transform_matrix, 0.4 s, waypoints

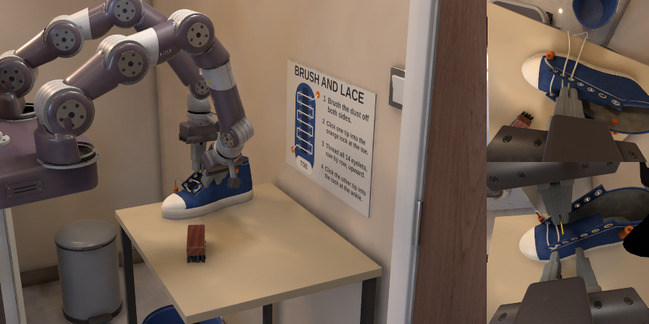R 473 -71 106, 4 64 -76, 100 -2 3, 26. L 472 3 120, -8 -3 -100, 100 2 -8, 2. Base. Camera -354 -1557 782, 50 80 -35, 85 -53 -1
right matrix: -0.004 0.999 0.037 0.473 0.764 -0.020 0.645 -0.071 0.645 0.031 -0.763 0.106; gripper: 0.026
left matrix: -0.022 0.997 -0.079 0.472 0.999 0.020 -0.031 0.003 -0.030 -0.079 -0.996 0.120; gripper: 0.002
base: 0.000 0.000 0.000

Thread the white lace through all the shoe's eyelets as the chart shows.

right matrix: -0.005 0.999 0.036 0.472 0.761 -0.020 0.648 -0.069 0.648 0.030 -0.761 0.101
left matrix: -0.024 0.997 -0.078 0.472 1.000 0.024 -0.002 0.002 0.000 -0.078 -0.997 0.120; gripper: 0.000
